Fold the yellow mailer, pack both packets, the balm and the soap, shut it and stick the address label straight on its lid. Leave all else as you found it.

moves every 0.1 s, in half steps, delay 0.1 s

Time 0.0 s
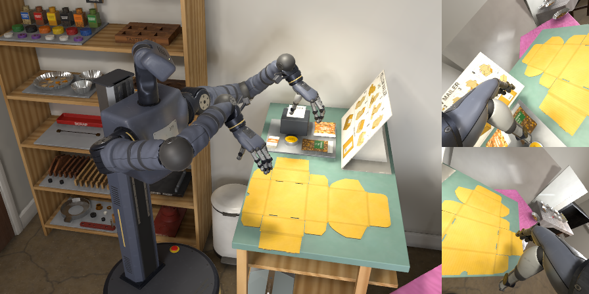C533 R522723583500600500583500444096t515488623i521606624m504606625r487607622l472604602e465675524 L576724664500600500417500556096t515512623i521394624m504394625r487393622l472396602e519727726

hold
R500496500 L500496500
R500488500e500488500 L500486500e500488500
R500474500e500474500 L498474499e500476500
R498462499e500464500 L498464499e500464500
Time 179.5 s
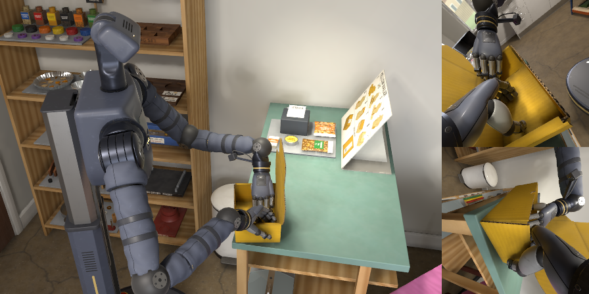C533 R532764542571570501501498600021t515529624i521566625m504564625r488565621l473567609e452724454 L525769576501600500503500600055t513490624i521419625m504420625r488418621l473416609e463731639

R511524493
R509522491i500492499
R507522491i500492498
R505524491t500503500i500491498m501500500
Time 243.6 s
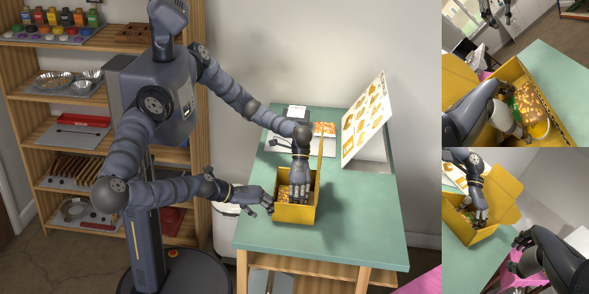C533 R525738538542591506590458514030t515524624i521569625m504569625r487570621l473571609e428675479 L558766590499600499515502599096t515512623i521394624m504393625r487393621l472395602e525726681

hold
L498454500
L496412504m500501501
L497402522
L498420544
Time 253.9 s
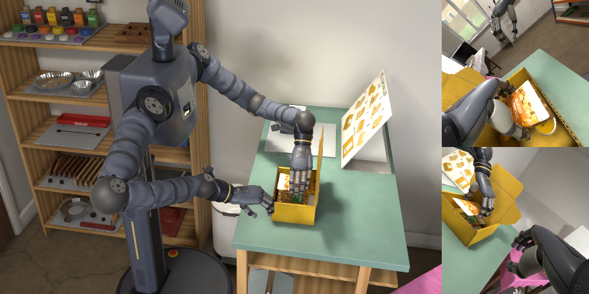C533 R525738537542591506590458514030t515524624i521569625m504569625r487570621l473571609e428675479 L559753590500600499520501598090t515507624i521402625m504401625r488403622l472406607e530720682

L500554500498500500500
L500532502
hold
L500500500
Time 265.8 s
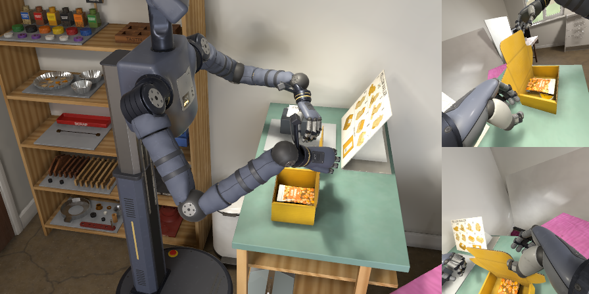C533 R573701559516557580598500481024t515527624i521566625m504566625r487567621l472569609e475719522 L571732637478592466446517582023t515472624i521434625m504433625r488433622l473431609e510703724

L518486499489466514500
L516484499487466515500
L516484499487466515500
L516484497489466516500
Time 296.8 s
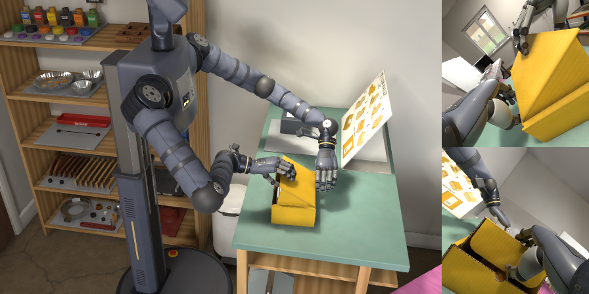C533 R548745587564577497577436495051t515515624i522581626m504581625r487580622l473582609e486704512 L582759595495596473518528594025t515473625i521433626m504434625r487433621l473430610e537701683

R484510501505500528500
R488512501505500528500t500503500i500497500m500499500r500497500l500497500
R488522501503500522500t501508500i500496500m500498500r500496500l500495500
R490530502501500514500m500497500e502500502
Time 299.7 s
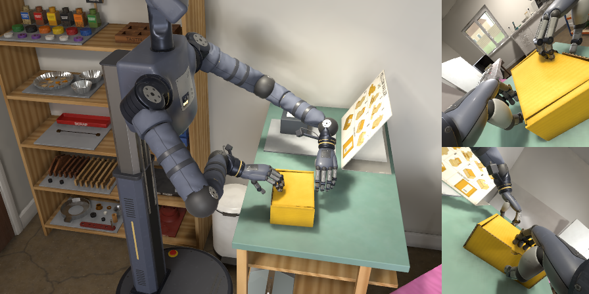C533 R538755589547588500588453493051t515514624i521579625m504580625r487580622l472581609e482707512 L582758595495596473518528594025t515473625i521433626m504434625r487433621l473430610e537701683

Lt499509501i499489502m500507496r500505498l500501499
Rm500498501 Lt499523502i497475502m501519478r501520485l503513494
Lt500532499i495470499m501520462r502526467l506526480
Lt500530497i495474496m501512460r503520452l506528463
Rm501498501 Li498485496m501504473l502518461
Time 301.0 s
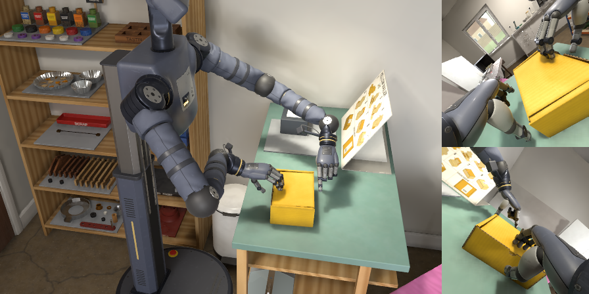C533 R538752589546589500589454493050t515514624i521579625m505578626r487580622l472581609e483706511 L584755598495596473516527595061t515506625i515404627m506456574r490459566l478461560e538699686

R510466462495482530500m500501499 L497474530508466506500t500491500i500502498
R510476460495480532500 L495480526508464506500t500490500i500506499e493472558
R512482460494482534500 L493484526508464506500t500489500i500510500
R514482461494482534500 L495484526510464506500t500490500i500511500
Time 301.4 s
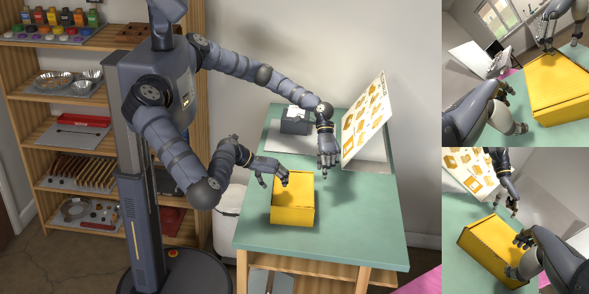C533 R540744582527596501596473505050t515514624i521579625m504579625r487580622l472581609e484692502 L585748605497597478492522597045t515493625i515411626m506456574r490459566l478461560e537694699

R512482460495480532500 L495482528510464506500t500491500i500511500
R512482460495478530500e499430474 L495482526508464506500t500491500i500510500
R512484458495474528500e499430478 L493484526508464506500i500506500
R514484459495472524500 L495482526510464506500t500497500i500504500
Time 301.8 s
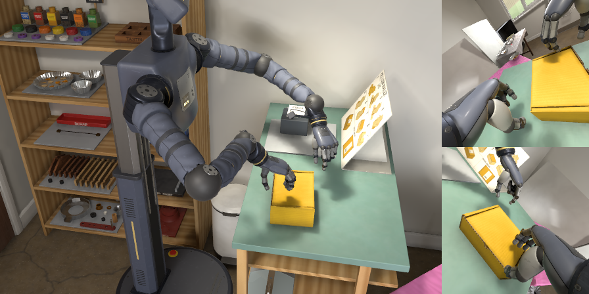C533 R542741573504600499598497521050t515514624i521579625m504579625r487580622l472581609e484677495 L584744611498599484466515593026t515482625i515425626m506456574r490459566l478461560e536687707

R514486457495470520500 L495482526510464506500t500499499i500504499
R516486459495466514500 L495484526508464506500t501495499i501508499m500500498r500500499l501500499
R516488461498464510500 L497484526508464506500t500499500i500501500m501500500r500501500l501500500
R516490463500462506500 L495484526510464508500m500500501
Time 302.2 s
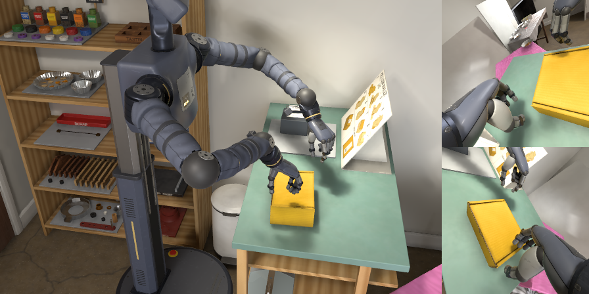C533 R544738564490599494590512542050t515514624i521579625m504579625r487580622l472581609e483665492 L583741617498599489442507581019t515477624i516431625m506456574r490459566l479461559e534683713

R516490463500462502500 L495482526510464508500i499496500m500500501
R514492463500462500500 L495482524510464506500
R514492465500462500500 L495484526510464506500
R516492465500462500500 L495484528510464506500
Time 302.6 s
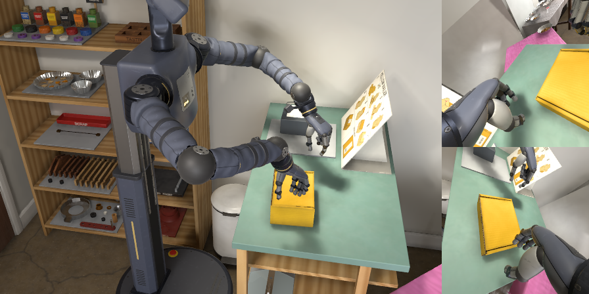C533 R548735556489599491574514566050t515514624i521579625m504579625r487580622l472581609e481661490 L582737623494600495422499562019t515477625i515429625m506457574r491460566l479461560e533682715

R516492465500462500500 L497484530508464506500
R514492465500462500500 L497486532508464506500
R511494472500470500500 L496488536508464508500
R507498488500484500500 L498488542508464508500
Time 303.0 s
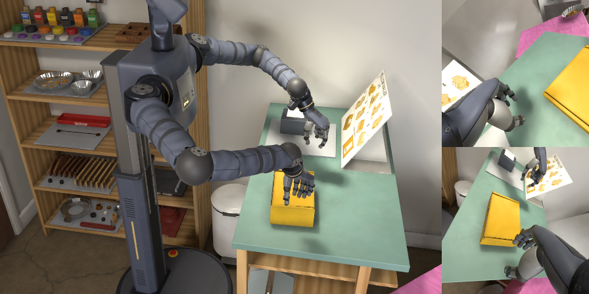C533 R551734548492599489553514584050t515514624i521579625m504579625r487580622l472581609e480662490 L581733630490600499408492539020t515477625i515429625m506456574r491460566l479461560e533681715

R500500498 L498488548506464508500
L498490554502464508500e489484522
L499494566500464510500e480480533
L501498576498464510500
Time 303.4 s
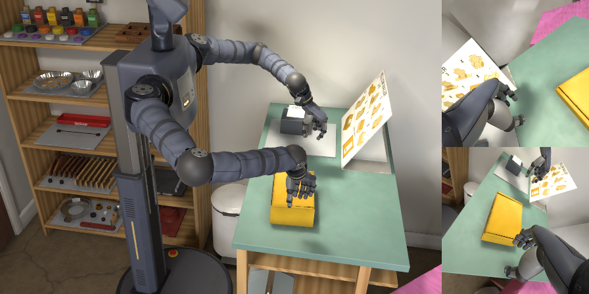C533 R552733546493599488547514587050t515514624i521579625m504579625r487580622l472581609e481663490 L580731640485599498402485512020t515477625i515429625m506456574r491460566l479461560e531679719

L500500582496464510500
L500500586493466512500
L502500588493466512500
L502500588494464510500
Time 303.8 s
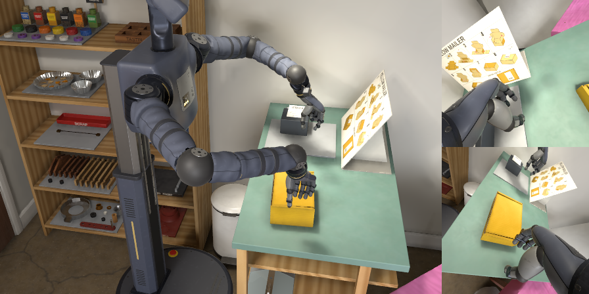C533 R552733546493599488547514587050t515514624i521579625m504579625r487580622l472581609e481663490 L580731657478597490404477486020t515477625i515429625m506456574r491460566l479461560e524675728

L500502586494464510500
L500500586494466510500
L502500588496466510500
L502502588496464510500
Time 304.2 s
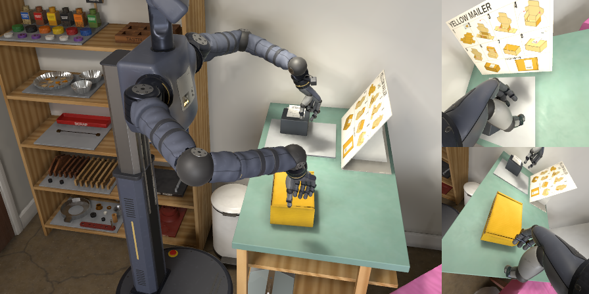C533 R552733546493599488547514587050t515514624i521579625m504579625r487580622l472581609e481663490 L580731675475595479413469463020t515477625i515429625m506456574r491460566l479461560e515671736

L500502588494464510500
L500500588494464510500
L500500586494464510500
L500500586494466510500
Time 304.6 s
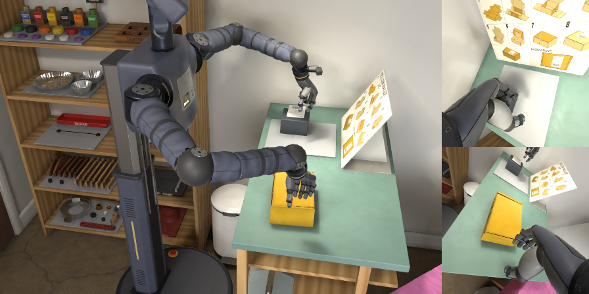C533 R552733546493599488547514587050t515514624i521579625m504579625r487580622l472581609e481663490 L581731694476591468428461442020t515477625i515429625m506456574r491460566l479461560e508666742

L498500586494466510500
L500500586494464510500
L500502588495464512500
L498502588495466512500
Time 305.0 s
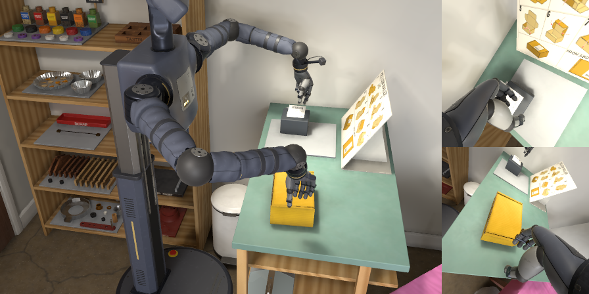C533 R552733546493599488547514587050t515514624i521579625m504579625r487580622l472581609e481663490 L581731713479588457449452428020t515477625i515429625m506456574r491460566l479461560e503663744

L498502586494466510500
L498504586492464510500
L502520578486472509500
L505548562477484511500
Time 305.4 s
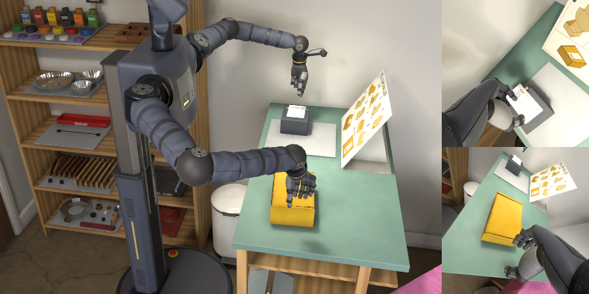C533 R552733546493599488547514587050t515514624i521579625m504579625r487580622l472581609e481663490 L581731731485584447474445421020t515477625i515429625m506456574r491460566l479461560e502662745

L504552540478492507500
L503528518
R500500500 L502506504498500500500e504496498
Re502490500 L498498498
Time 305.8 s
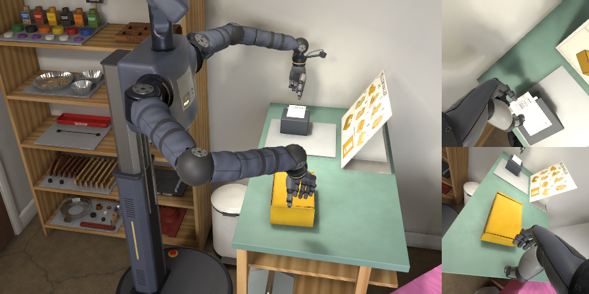C533 R552733547493599488547514587050t515514624i521579625m504579625r487580622l472581609e481663490 L582740740485574435483433428020t515477625i515429625m506456574r491460566l479461560e506667742

hold
hold
hold
hold
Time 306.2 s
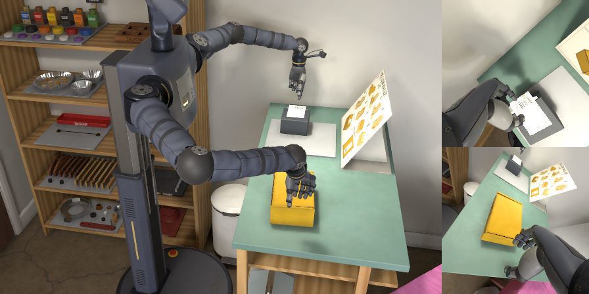C533 R552733546493599488547514587050t515514624i521579625m504579625r487580622l472581609e481662490 L582739740485575435483433428020t515477625i515429625m506456574r491460566l479461560e507666742

Rt500504500i500496500m500496500r500496500l500495500 L500518504
Rt500505500m500495500r500495500l500494500 L500536506500502502500
Rt500505500i500495500r500495500l500494500 L500544506
Rt500504500i500496500m500496500r500495500 L500542502
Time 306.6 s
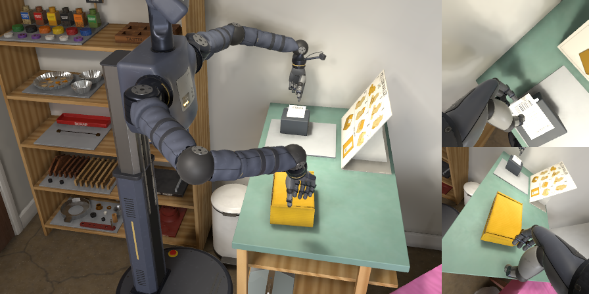C533 R552733546493599488547514587045t515517624i521576625m504576625r487577622l472577609e481662490 L582743741484574435483433428020t515477625i515429625m506456574r491460566l479461560e508668741

Rt500500501i500500501m499500500 L498534494
Rt500504500i500499500m500499500 L495524484
Rt500502500i500499500m500499500 L493510478
Rt500505499i500496499m500498500 L493500476
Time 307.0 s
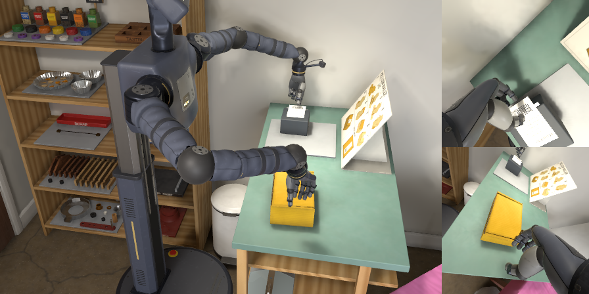C533 R552733547493599488547514587040t515519625i521574626m504574625r487572622l472575609e481662490 L581751740484574435483433428020t515477625i515429625m506456574r491460566l479461560e509670740

Rt500501500i500501500m500501500 L495498484
Ri500499500m500499500
hold
Ri500499500m500499500
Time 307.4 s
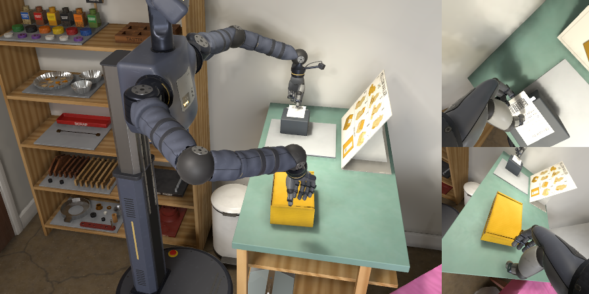C533 R552733546493599488547514587035t515522624i521572625m504573625r487572622l472575609e481662490 L580751736484574435483433428020t515477625i515429625m506456574r491460566l479461560e508669741

Lt500494500i500503500
L500498500i500504500
L502498502t500494500i500504500
L502498504t500495500i500504500
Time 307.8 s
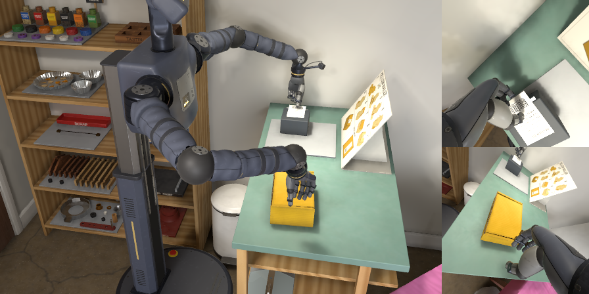C533 R552733546493599488547514587035t515522624i521571625m504572625r487572622l472575609e481662490 L580751736484574435483433428013t515472625i515432625m506457574r491460566l479461560e508669741

Lt500495500i500504500
L500498502t500495500i500504500
L500498504t500495500i500504500
L500498504t500495500i500504500
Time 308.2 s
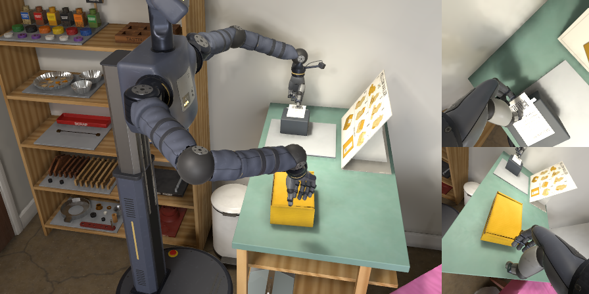C533 R552733546493599488547514587035t515522624i521571625m504572625r487572622l472575609e481662490 L581750737484574435483433428006t515467625i515436625m506457574r491460566l479461560e508670741

L500500502t500495500i500505500
L502500502t500495500i501505500
L502498504t500495500i501505500
L500498504t500495500i501505500
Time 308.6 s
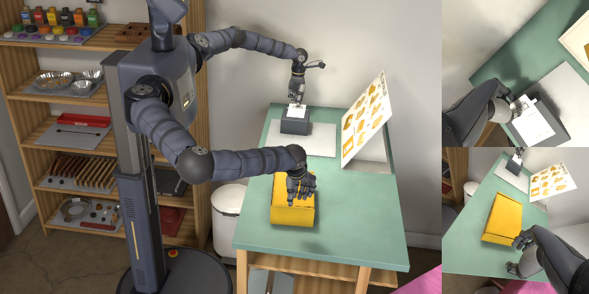C533 R552733546493599488547514587035t515522624i521571625m504572625r487572622l472575609e481662490 L581750738484574435483433428000t515461625i516441625m506457574r491460566l479461560e508670741

L500498504t500498499i500505500
hold
Lt500493497i500504498
Lt501488496i501507497m500500497r500499498l500500498
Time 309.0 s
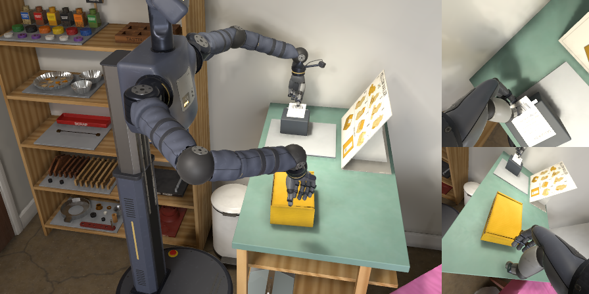C533 R552733546493599488547514587035t515522624i521571625m504572625r487572622l472575609e481662490 L581750738484574435483433428000t515461625i516445626m506457574r491460566l479461560e509670741

Lt501485495i501509496r500500497
Lm500500497l500500497
Lm500500497r500500497
Lt501488496m500500497r500500497l501500498
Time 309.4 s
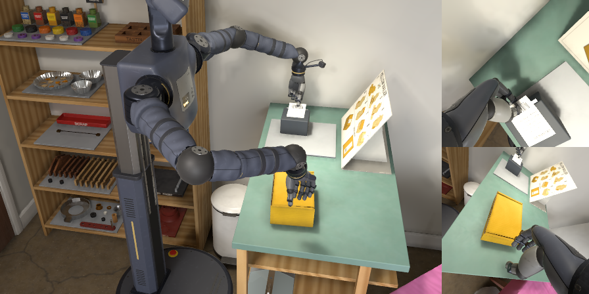C533 R552733546493599488547514587035t515522624i521571625m504572625r487572622l472575609e481662490 L581750738484574435483433428000t515459624i516446625m506456571r491460563l479460557e509670741

Lm500500497l501499498
L500500502m500500497r500500497l500500498
L498488498
L498476494m500500497r499500497l500500498
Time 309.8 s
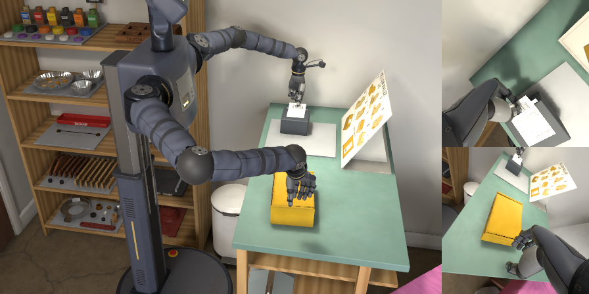C533 R552733546493599488547514587035t515522624i521571625m504572625r487572622l472575609e481662490 L581750738484574435483433428000t515458624i516446625m506456567r491460560l479460554e509670741

L496470492
L496468490m500500497r500499498l500499498
L497466486
L495464482502500498500
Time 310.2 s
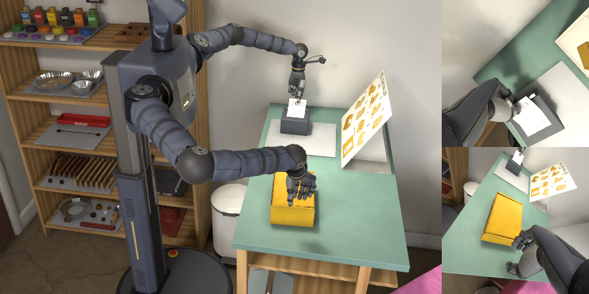C533 R552733546493599488547514587035t515522624i521571625m504572625r487572622l472575609e481662490 L580743736484574435483433428000t515457624i516446625m507456564r490460557l479459552e506667742

L493460478504500498500m500499499r499498499l500499499
L493460472506500498500
L493460470508500498500
L493458468510500498500
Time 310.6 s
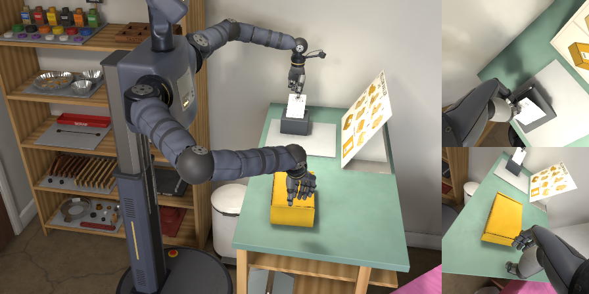C533 R552733547493599488547514587035t515522624i521571625m504572625r487572622l472575609e481662490 L579735731485577438482436425000t515457624i516446625m507455563r490458556l478458551e503663744

L492456464512500499500
L492454460514500497500
L490454459516500497500
L490456461514500497500
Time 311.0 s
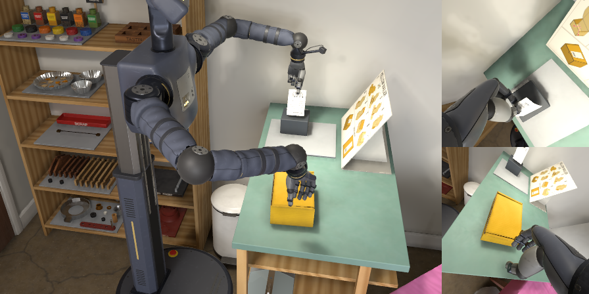C533 R552733546493599488547514587035t515522624i521571625m504572625r487572622l472575609e481662490 L577726724487584447481445419000t515457624i516446625m507455563r490458556l478458551e500660746

L495474476510502498500
L498492492
hold
L500500500498500500500
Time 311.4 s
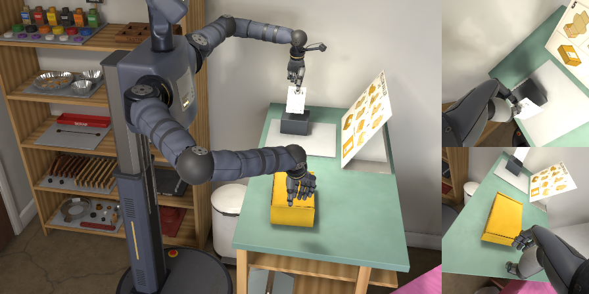C533 R552733546493599488547514587035t515522624i521571625m504572625r487572622l472575609e481662490 L576721719488587452480451415000t515457624i516446625m507455563r490458556l478458551e500659746

L500500494500504498500
L495498470508526494500
L491498444516552491500
L489498429521564489500
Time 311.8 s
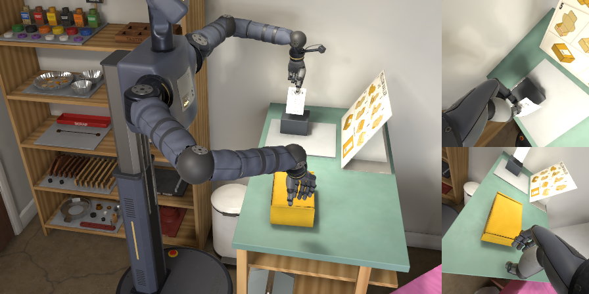C533 R552733547493599488547514587035t515522624i521571625m504572625r487572622l472575609e481662490 L576721716484589457467454417000t515457624i516446625m507455563r490458556l478458551e500659746

L487498427523566487500
L487498429519566485500
L485500431515564481500
L483500433513564479500
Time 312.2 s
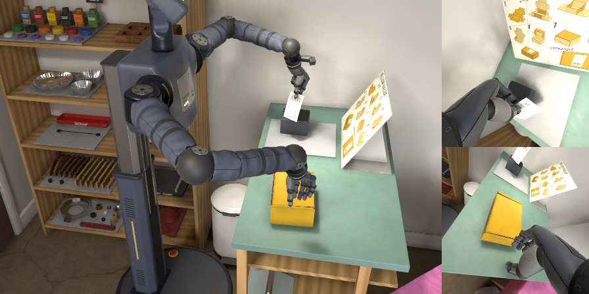C533 R552733546493599488547514587035t515522624i521571625m504572625r487572622l472575609e481662490 L573721701479596481426472439000t515457624i516446625m507455563r490458556l478458551e501660745

L483498431511566478500
L483496431509566480500
L483498431507566484500
L485498431502568492500
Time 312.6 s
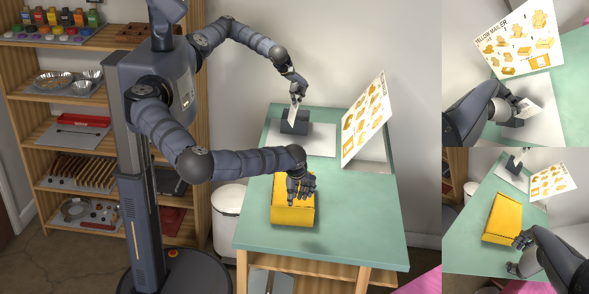C533 R552733546493599488547514587035t515522624i521571625m504572625r487572622l472575609e481662490 L569721687489599498403489480000t515457624i516446625m507455563r490458556l478458551e500660746

L487498429500568498500
L487496429498568500500
L485496431498570500500
L485496431498570500500e525506489
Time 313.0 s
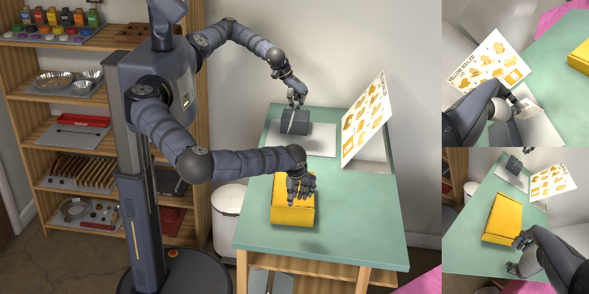C533 R552733546493599488547514587035t515522624i521571625m504572625r487572622l472575609e481662490 L566720672492600504405491531000t515457624i516446625m507455563r490458556l478458551e502662745

L485498431498570500500e531512483
L487498429500570500500e539518480
L485500429500570500500e543528474
L487496431500570500500e550526466
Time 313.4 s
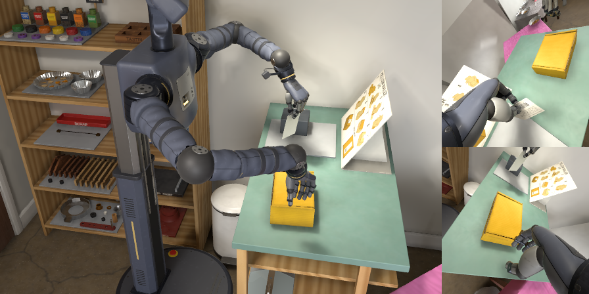C533 R552733546493599488547514587035t515522624i521571625m504572625r487572622l472575609e481661490 L563720657494600507434491575000t515457624i516446625m507455563r490458556l478458551e509665741

L485498431500570500500
L485498431498570500500
L483500431500570500500
L485502431502570500500
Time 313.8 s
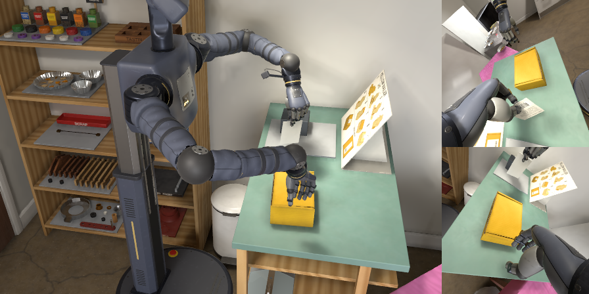C533 R552733546493599488547514587035t515522624i521571625m504572625r487572622l472575609e481661490 L560719642499600509481491598000t515457624i516446625m507455563r490458556l478458551e520671733

L485502429504570498500
L485504429508570498500
L483502431508568496500
L483504431510568494500
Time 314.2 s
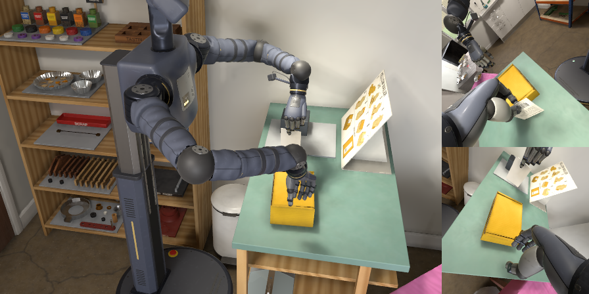C533 R552733546493599488547514587035t515522624i521571625m504572625r487572622l472575609e481661490 L557720627505599512533487594000t515457624i516446625m507455563r490458556l478458551e534676717

L483504431512568491500e552498402
L483506433513566489500e547490398
L483508433513566485500
L481508435513566483500
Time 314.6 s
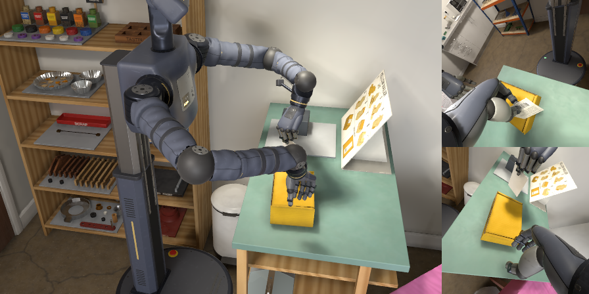C533 R552733546493599488547514587035t515522624i521571625m504572625r487572622l472575609e481661490 L554721612519597515572476565000t515457624i516446625m507455563r490458556l478458551e545677696

L481508435511566482500
L481510437507566480500
L481512437505566478500
L483512439503566478500t502490496r500499500
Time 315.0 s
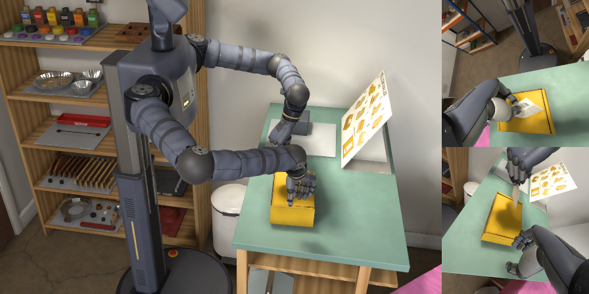C533 R552733546493599488547514587035t515522624i521571625m504572625r487572622l472575609e481661490 L551723598539592507590461520000t515457624i516446625m507455563r490458556l478458551e549676675

L485510443503562480500
L490506465501538488500
L497502488500512496500
hold
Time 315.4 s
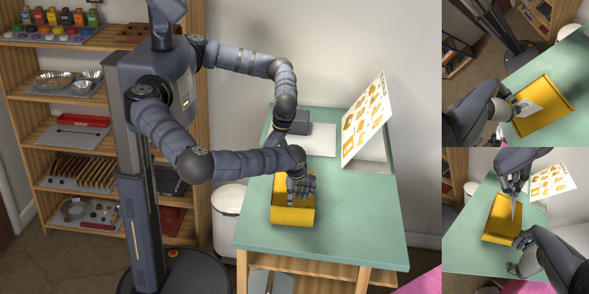C533 R552733546493599488547514587035t515522624i521571625m504572625r487572622l472575609e481661490 L548725587549587493586450488000t515457624i516446625m507455563r490457556l478458551e550674662

hold
hold
hold
L516514501498500494500
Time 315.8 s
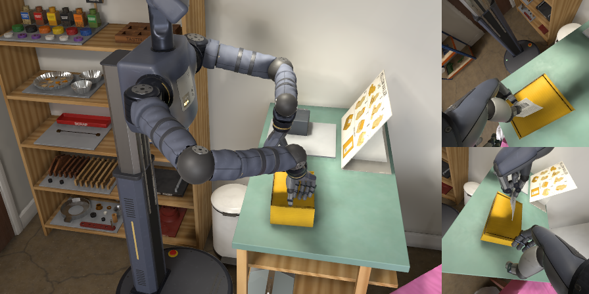C533 R552733546493599488547514587035t515522624i521571625m504572625r487572622l472575609e481661490 L548725587549587493586450488000t515457624i516446625m507455563r490457556l478458551e549674662

L530530501499500488500
L528540501499500486500e498508502
L514544501499500486500e498508502
L496542500497500482500
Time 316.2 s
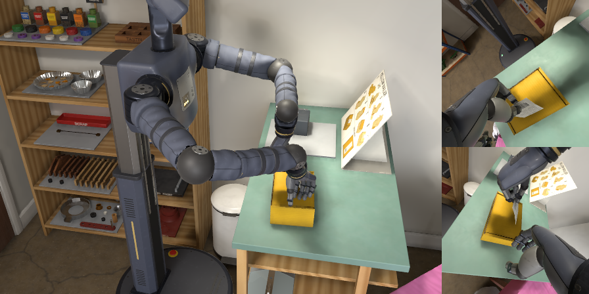C533 R552733546493599488547514587035t515522624i521571625m504572625r487572622l472575609e481661490 L554731587556582492581443488000t515457624i516446625m507455563r490457556l478458551e549675662

L482538501497500478500
L476534503495500476500
L476534505495500476500
L480536505497502478500
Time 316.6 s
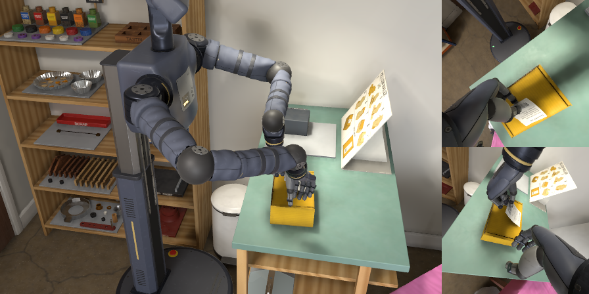C533 R552733546493599488547514587035t515522624i521571625m504572625r487572622l472575609e481661490 L551739588569572490571430490000t515457624i516446625m507455563r490457556l478458551e548678662

L484536501497502480500
L488534501497500480500
L490530502497500482500
L496516500498500490500
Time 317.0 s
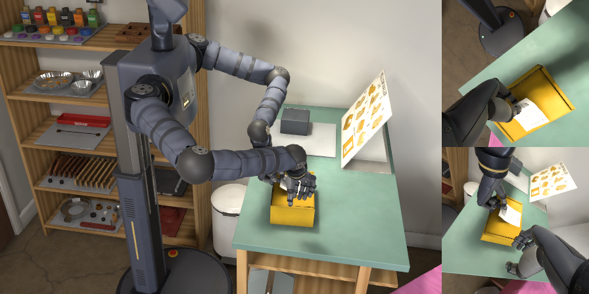C533 R552733546493599488547514587035t515522624i521571625m504572625r487572622l472575609e481661490 L548747588579560488559420492000t515457624i516446625m507455563r490457556l478458551e547683661

hold
hold
hold
hold
